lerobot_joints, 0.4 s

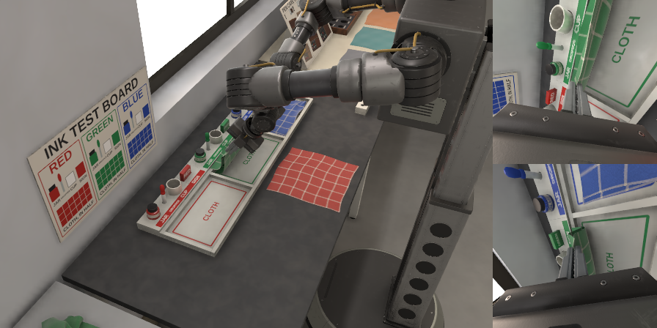R joints 74 11 -118 90 -51 -51 76, 572 -101 102, 59 -2 -81, -81 3 -59, 2. L joints 78 9 -124 89 -44 -46 73, 579 89 102, 58 -2 -81, -81 3 -59, 2. Torso joints 876. Base. Camera 67 1193 1075, 29 -70 -65, -92 -38 0
{"right_j1.pos": 74.5, "right_j2.pos": 11.2, "right_j3.pos": -117.8, "right_j4.pos": 90.3, "right_j5.pos": -50.8, "right_j6.pos": -51.1, "right_j7.pos": 75.9, "right_grip.pos": 2, "left_j1.pos": 77.9, "left_j2.pos": 9.0, "left_j3.pos": -123.9, "left_j4.pos": 89.4, "left_j5.pos": -44.2, "left_j6.pos": -46.4, "left_j7.pos": 73.2, "left_grip.pos": 2, "t1.pos": 876.1, "forward.pos": 0.0, "left.pos": 0.0, "turn_left.pos": 0.0}

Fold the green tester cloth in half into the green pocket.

{"right_j1.pos": 72.0, "right_j2.pos": 10.5, "right_j3.pos": -120.0, "right_j4.pos": 91.1, "right_j5.pos": -49.0, "right_j6.pos": -54.1, "right_j7.pos": 77.2, "right_grip.pos": 0, "left_j1.pos": 74.4, "left_j2.pos": 9.4, "left_j3.pos": -124.1, "left_j4.pos": 90.4, "left_j5.pos": -42.9, "left_j6.pos": -50.5, "left_j7.pos": 72.5, "left_grip.pos": 1, "t1.pos": 875.9, "forward.pos": 0.0, "left.pos": 0.0, "turn_left.pos": 0.0}
